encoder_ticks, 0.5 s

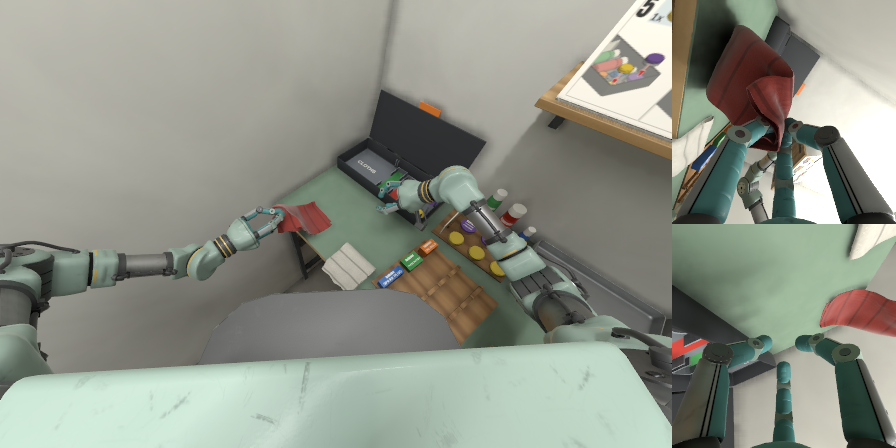R joints 28 36 -29 96 84 -77 -32, 560 -183 906, 40 53 -75, 4 80 59, 32, tips 0 -24 146, 20 12 146, -21 12 147. L joints 58 52 -112 97 -95 -46 59, 505 141 941, 62 -78 -6, 70 52 50, 0, tips 0 6 147, 8 -7 148, -5 -3 147. Torso joints 469. Base. Head -3 56. Camera 97 -3 1492, 55 -3 -83, -5 -100 0
2372,2456,1716,3139,3008,1166,1684,32,0,-24,146,20,12,146,-21,12,147,2706,2642,770,3156,972,1525,2721,0,0,6,147,8,-7,148,-5,-3,147,469,0,0,2048,2013,2686

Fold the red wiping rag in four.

2372,2455,1716,3139,3008,1167,1683,32,0,-24,147,21,12,146,-21,12,147,2775,2738,783,3352,1094,1637,2539,40,0,-22,127,-27,15,116,27,16,116,469,0,0,2048,2014,2686
